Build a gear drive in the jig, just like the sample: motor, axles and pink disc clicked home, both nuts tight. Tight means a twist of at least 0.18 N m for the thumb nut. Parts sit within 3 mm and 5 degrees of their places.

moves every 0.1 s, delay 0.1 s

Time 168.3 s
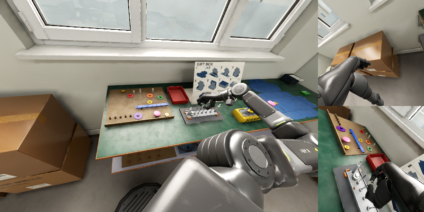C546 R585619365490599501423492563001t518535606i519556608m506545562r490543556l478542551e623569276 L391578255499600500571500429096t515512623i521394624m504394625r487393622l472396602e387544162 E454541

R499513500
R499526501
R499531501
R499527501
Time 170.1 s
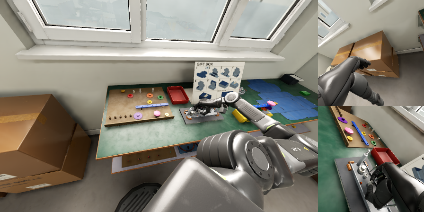C546 R585634366490599501423492563005t518532606i519559608m506545562r490543556l478542551e622574278 L391578255499600500571500429096t515512623i521394624m504394625r487393622l472396602e387544162 E454541

Rt500499500m500499506r500498504
Rt500501500m500500507r500497505l500498505
R499497500m500500506r500499506l500499503
R499488500m500500506
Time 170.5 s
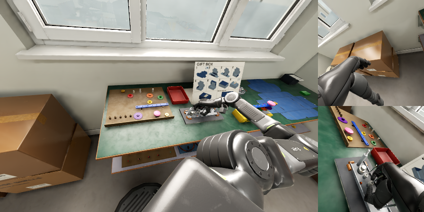C546 R585634366490599501423492563009t518529606i518564608m506544566r490541558l478541553e622574278 L391578255499600500571500429096t515512623i521394624m504394625r487393622l472396602e387544162 E454541

R499477500r500500504l501500502
R499467500e503491497
R497461501m500500501r500500502e503492498
R486460505l500500502e501488506
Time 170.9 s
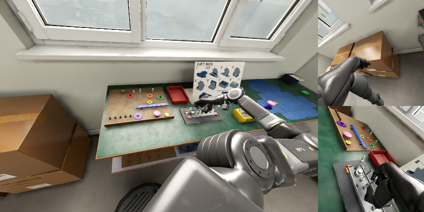C547 R585625366490599501423491563009t518530607i518564608m506544573r490540565l479539557e623571277 L391577255499600500571500429096t515512623i521394624m504394625r487393622l472396602e387544162 E454541

R472464510500501500500m500500501r500500501
R460480515500502500500
R452494519500502500500l500500501
R448503520500502500500
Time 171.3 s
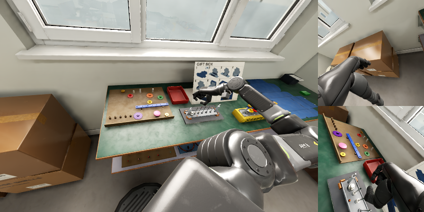C546 R577612369490599501424491564009t518530607i518564608m506543574r490540566l478539559e623566282 L391578255499600500571500429096t515512623i521394624m504394625r487393622l472396602e387544162 E454541

R448506520500503500500
R449507519500503500500e487493538
R448507519501503500500
R448507520501503500500
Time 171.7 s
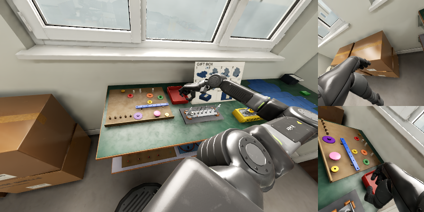C546 R554615378490600501426492567009t518530607i518564608m506543574r490540566l478539559e619561298 L391578255499600500571500429096t515512623i521394624m504394625r487393622l472396602e387544162 E454541

R449507519501503500500
R450507519501503501500
R450507519501503501500
R449507519500503500500
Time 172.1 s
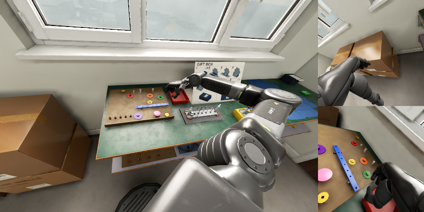C546 R535617385490599501429492570009t518530607i518564608m506543574r490540566l478539559e609557316 L391578255499600500571500429096t515512623i521394624m504394625r487393622l472396602e387544162 E454541

R449507519500503500500
R450507519501503500500
R449506520501503500500
R450506519501503500500e452494530
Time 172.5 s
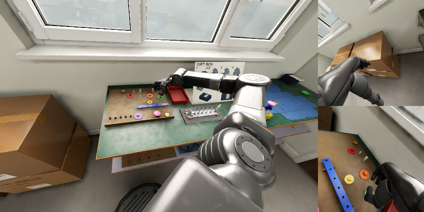C547 R514621394490599501432492573009t518530607i518564608m506543574r490540566l478539559e593554332 L391578255499600500571500429096t515512623i521394624m504394625r487393622l472396602e387544162 E454541

R450506519501503500500
R450505520501503500500
R451507519
R453508518501502500500
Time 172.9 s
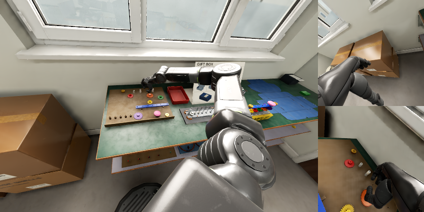C547 R490625403490599502435492576009t518530607i518564608m506543574r490540566l478539559e572552343 L391578255500600500571500429096t515512623i521394624m504394625r487393622l472396602e388544162 E454541

R457510516501502500500e449506510
R467513513501502500500
R479514509
R491510504
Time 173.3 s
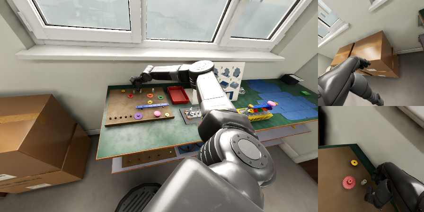C547 R473629410490599502437492577009t518530607i518564608m506543574r490540566l478539559e551555348 L391578255500600500571500429096t515512623i521394624m504394625r487393622l472396602e388544161 E454541

hold
hold
hold
hold
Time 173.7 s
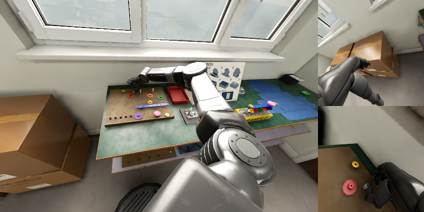C547 R469633412490599503437491577009t518530607i518564608m506543574r490540566l478539559e548557348 L391578255500600500571500429096t515512623i521394624m504394625r487393622l472396602e388544161 E454541

hold
R502498499
hold
R502498499
hold
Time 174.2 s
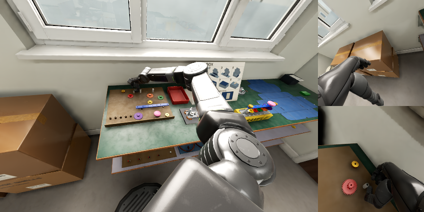C547 R470632412490599503437491577009t518530607i518564608m506543574r490540566l478539559e548557348 L391578255500600500571500429096t515512623i521394624m504394625r487393622l472396602e388544161 E454541

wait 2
R499505497
R498510496
R499512497
R500509498
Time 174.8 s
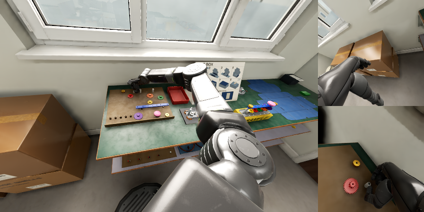C546 R469634411490599503437491577009t518530607i518564608m506543574r490540566l478539559e548558348 L391578255500600500571500429096t515512623i521394624m504394625r487393622l472396602e388544161 E454541

R500505499
hold
hold
hold
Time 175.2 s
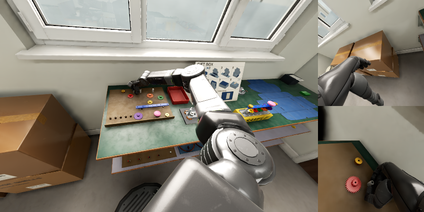C547 R469638411490599503437491577009t518530607i518564608m506543574r490540566l478539559e547559348 L391578255500600500571500429096t515512623i521394624m504394625r487393622l472396602e388544161 E454541

hold
Rt499503500i500497500
Rt499505500i500495500
Ri501495500
Rt500503500i501495500
Ri501495500
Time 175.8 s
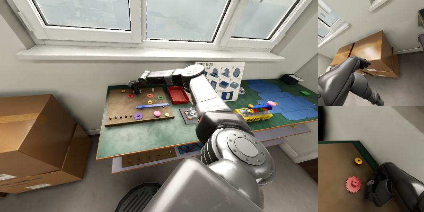C547 R469638411490599503437491577002t517534607i518559608m507543574r490540566l478539559e547559348 L391578255500600500571500429096t515512623i521394624m504394625r487393622l472396602e388544161 E454541

Rt501497499i500499499
Rt501500498i500498498m500500499r500500499l501500499
Rt501503497i501496497m500500497r500500497l501500497
Rt501505497i501495497
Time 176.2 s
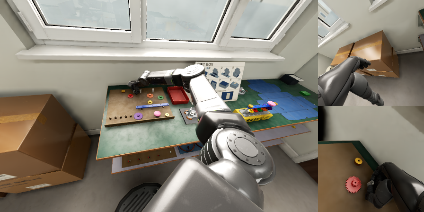C547 R469638411490599503437491577002t518533606i519557607m507543574r490540566l479539559e547559348 L391578255500600500571500429096t515512623i521394624m504394625r487393622l472396602e388544161 E454541

R500498499t500504498m500500497r500500497
R500497499t500505499i500494498m500500497r500500497l500500498
R500494499m500500497l500500498
R501491499t500505498i501494498m500500497r500500497l500501498
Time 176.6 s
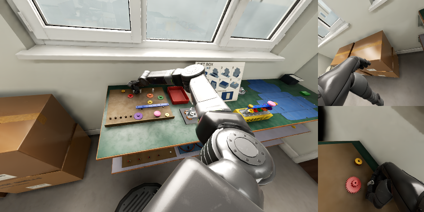C547 R469638411490599503437491577001t518534605i519556607m507544570r490540562l479539556e547559348 L391578255500600500571500429096t515512623i521394624m504394625r487393622l472396602e388544161 E454541

R501488499m500500497r500500497l501501498
R503485498
R515478494i501494497m500500497r500501497l500501498
R530474490499499500500e537482496
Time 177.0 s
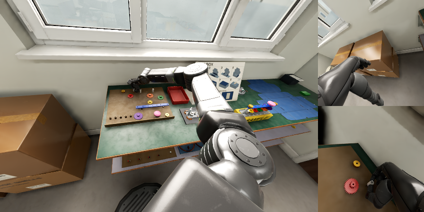C547 R470632410490599503437491577000t517534606i519556608m507544566r491540559l479541553e549557348 L391578255500600500571500429096t515512623i521394624m504394625r487393622l472396602e388544161 E454541

R543477485499497500500
R550484482500496500500m500501498r499501499l500501499
R553489481500496500500
R553490481499496500500
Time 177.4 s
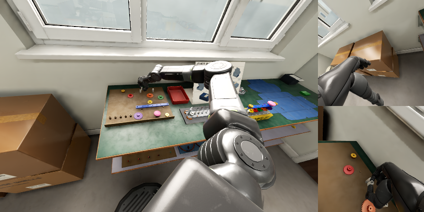C547 R488624404490599503434491575001t517534606i519556608m507544564r490541557l478542552e568552345 L391578255500600500571500429096t515512623i521394624m504394625r487393622l472396602e388544161 E454541

R553491481499496500500r500501499l500500499
R553491481499496500500
R553491481500496500500
R553490481500496500500
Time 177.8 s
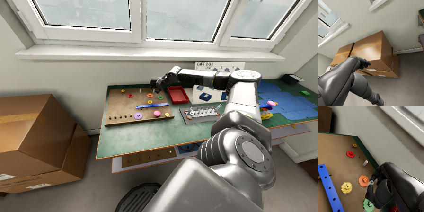C547 R510621397490599502430491571001t517534606i519556608m507545563r490542556l478542551e589553334 L391578255500600500571500429096t515512623i521394624m504394625r487393622l472396602e388544161 E454541

R552490481499495500500
R552491481499495500500e535509464
R552491481499495500500e533513462
R552491482500495500500e529514461
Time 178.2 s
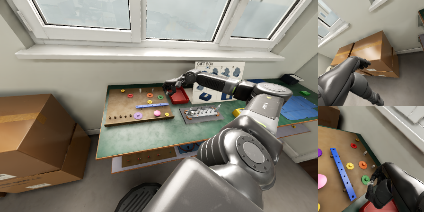C547 R532617389490599501426491567001t517534606i519556608m507545563r490542556l478542551e606555319 L391577255500600500571500429096t515512623i521394624m504394625r487393622l472396602e388544162 E454541

R552490482500495500500e524512460
R552491481499496500500e519511463
R552491482499496500500e516512464
R552491482499496500500e513512465
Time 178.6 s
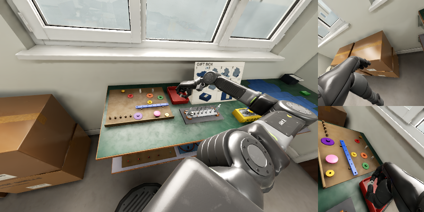C546 R551614382489599501422491562001t517534606i519556608m507545563r490542556l478542551e616561303 L391578255500600500571500429096t515512623i521394624m504394625r487393622l472396602e387544162 E454541

R552491482499496499500
R552490482500496499500
R551492483500497500500
R549495484499497500500
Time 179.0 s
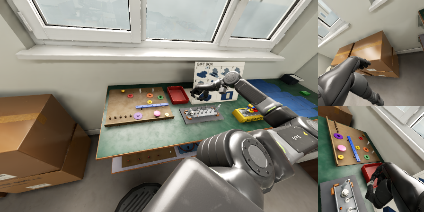C546 R576610373489599501418491557001t517534606i519556608m507545563r490542556l478542551e621565289 L391578255500600500571500429096t515512623i521394624m504394625r487393622l472396602e387544162 E454541

R540502486
R529508490500498499500
R515508495
R504505499
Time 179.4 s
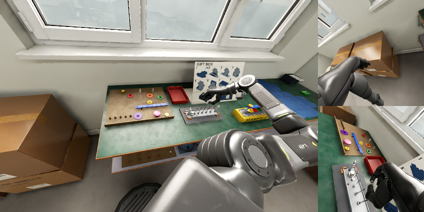C546 R592612368489599500417491554001t517534606i519556608m507545563r490542556l478542551e623567282 L391578255499600500571500429096t515512623i521394624m504394625r487393622l472396602e387544162 E454541

R499502500
hold
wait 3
R498499500
R497499500
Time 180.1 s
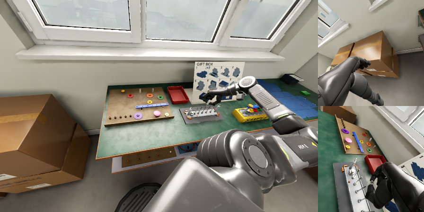C546 R592613368490599500417491554001t517534606i519556608m507545563r490542556l478542551e623568281 L391578255499600500571500429096t515512623i521394624m504394625r487393622l472396602e387544162 E454541

hold
hold
hold
R499500500
R500502499
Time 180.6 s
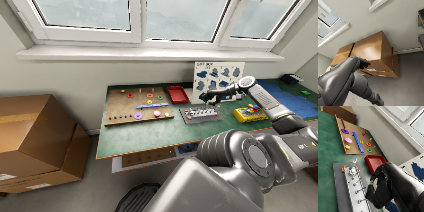C546 R592613368490599500417491554001t517534606i519556608m507545563r490542556l478542551e623568281 L391578255499600500571500429096t515512623i521394624m504394625r487393622l472396602e387544162 E454541

R500504498
R501504498
R501504498
R500504499e500505499
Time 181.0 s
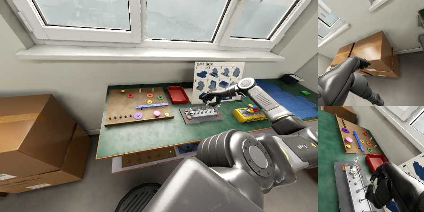C546 R592615368490599500417491554001t517534606i519556608m507545563r490542556l478542551e623568281 L391578255499600500571500429096t515512623i521394624m504394625r487393622l472396602e387544162 E454541

R499504499e499505500
R499504500
R499503500
R499502500
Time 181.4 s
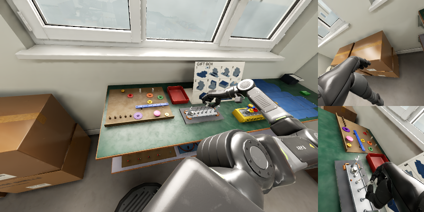C547 R592617367490599500417491554001t517534606i519556608m507545563r490542556l478542551e622569281 L391577255499600500571500429096t515512623i521394624m504394625r487393622l472396602e387544162 E454541

hold
hold
hold
R499512499
R498526499
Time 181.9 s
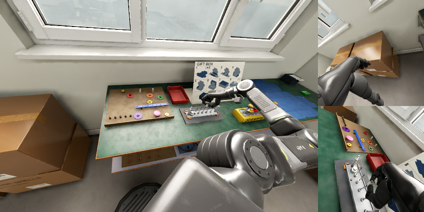C547 R592618367490599500417491554001t517534606i519556608m507545563r490542556l478542551e622570281 L391577255499600500571500429096t515512623i521394624m504394625r487393622l472396602e387544162 E454541

R498531500
R498528500
R499518500
R499510500
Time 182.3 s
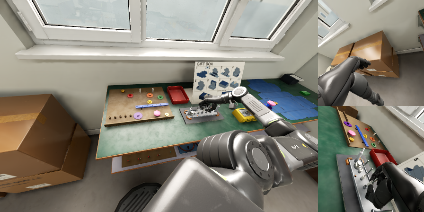C547 R592629367489599500416491554001t517534606i519556608m507545563r490542556l478542551e621573281 L391577255499600500571500429096t515512623i521394624m504394625r487393622l472396602e387544162 E454541

R499503499
hold
hold
R499499500
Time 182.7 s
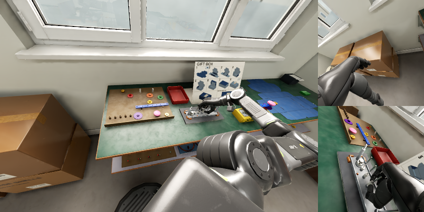C547 R592632367490599500417491554001t517534606i519556608m507545563r490542556l478542551e621574281 L391577255499600500571500429096t515512623i521394624m504394625r487393622l472396602e387544162 E454541

Rt501504498i501495497
Rt500501499i500498499
Rt500499500i500501500
Rt500498500
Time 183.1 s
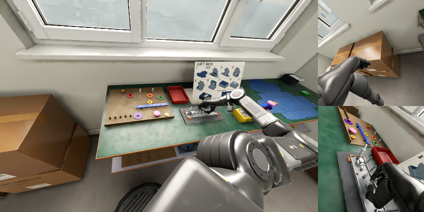C547 R592632367490599500417491554001t518534606i519556608m507545563r490542556l478542551e621574281 L391577255499600500571500429096t515512623i521394624m504394625r487393622l472396602e387544162 E454541

Rt500497500i500502500
Rt500497501i500502500
Rt500496500i499506500m500500502r500499502l500499501
Rt500498500m500499506r500497503
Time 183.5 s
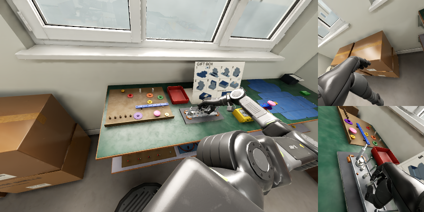C547 R592632367490599500417491554005t518531606i518558608m507545563r490542556l478542551e621574281 L391577255499600500571500429096t515512623i521394624m504394625r487393622l472396602e387544162 E454541

Rt500500499r500499506l501498505
Rt500501500m500500506r500499504l501499503
R499497500m500500506r500500503l501499506
R499489500r500500502
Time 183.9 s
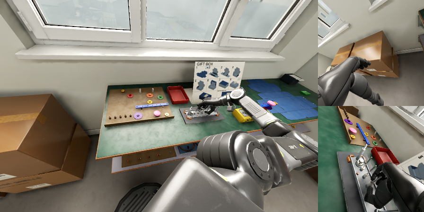C547 R592632367490599500417491554009t517530606i518563608m507544569r490540561l479540554e621574281 L391577255499600500571500429096t515512623i521394624m504394625r487393622l472396602e387544162 E454541

R499479500r500500502l500499504
R499470500r500500502l500500502
R497464501r500500502l500500501
R487463507499501500500r500500502
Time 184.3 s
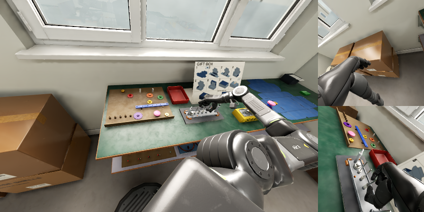C547 R592626367490599500417491554009t518530606i518564608m507544574r490540563l479539559e622572281 L391577255499600500571500429096t515512623i521394624m504394625r487393622l472396602e387544162 E454541

R475467515499502500500r500500502
R462480523500502500500e496493524
R456495526500503500500e494496529
R453504528500503500500e492494533
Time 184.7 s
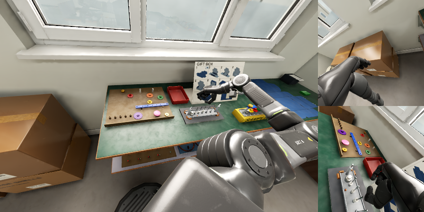C546 R583612373490599500418492556009t518530606i518564608m507544574r490540566l478539559e622567286 L391577255499600500571500429096t515512623i521394624m504394625r487393622l472396602e387544162 E454541

R454507528500503500500e490491534
R452508528501503500500e486492536 Le500501501
R452508528501504500500e483491537
R453507528501504500500
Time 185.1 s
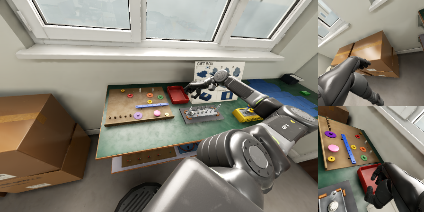C547 R566614383490599499420492559009t518530606i518564608m507544574r490540566l478539559e617563301 L391577255499600500571500429096t515512623i521394624m504394625r487393622l472396602e387544162 E454541

R454508528500504500500
R454508528500504500500
R454508528501504500500
R453508527501504500500
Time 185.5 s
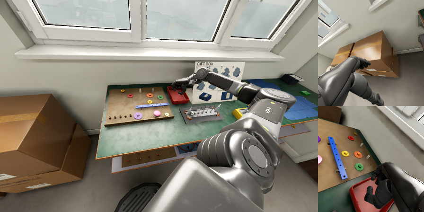C547 R544619397490599499424492564009t518530606i518564608m507544574r490540566l478539559e607558318 L391577255499600500571500429096t515512623i521394624m504394625r487393622l472396602e387544162 E454541

R454508527501504500500
R454507527501503500500e457488535
R455508527501503500500e453490532
R457509527501503500500
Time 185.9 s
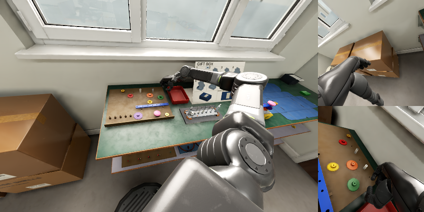C547 R525623408490599500427492568009t518530606i518564608m507544574r490540566l478539559e591552333 L391577255499600500571500429096t515512623i521394624m504394625r487393622l472396602e387544162 E454541

R461512524501503500500
R471514518501502500500
R481515511
R492510505501501500500
